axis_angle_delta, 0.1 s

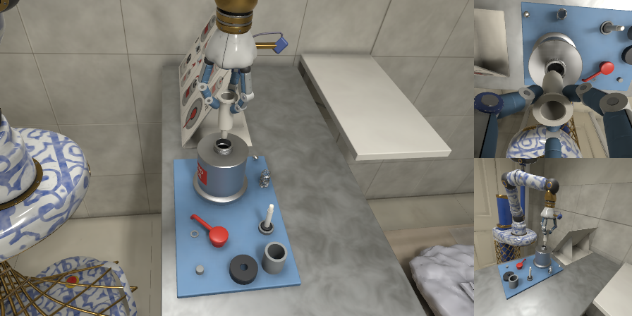R 496 -149 251, 0 0 -100, -73 -68 1, 26, tips 0 -21 146, 18 10 146, -18 10 146. Base. Camera 202 -632 644, 41 59 -69, 86 -49 9

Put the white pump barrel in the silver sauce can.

position: -0.2 -0.4 -1.8; rotation: 0.99 -0.14 -0.02 0.7; gripper: 1.1; thumb: 0.0 1.0 -0.4; index: -1.3 -0.7 -0.7; middle: 1.3 -0.7 -0.7
